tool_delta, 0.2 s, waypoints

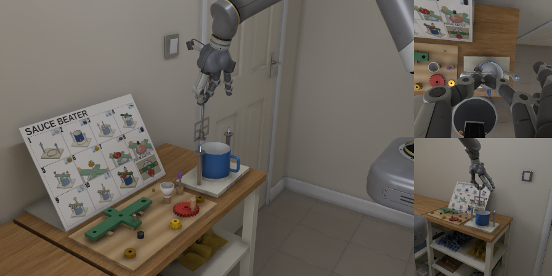R 1 372 1247, -23 95 23, 54 -7 84, 1, tips 0 -14 175, 30 94 176, 0 11 178, -30 107 171. Camera 669, 1 38 93, 100 -3 0

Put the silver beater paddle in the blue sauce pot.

R473544516500499499499t500517493i500500500m500472485r500501499
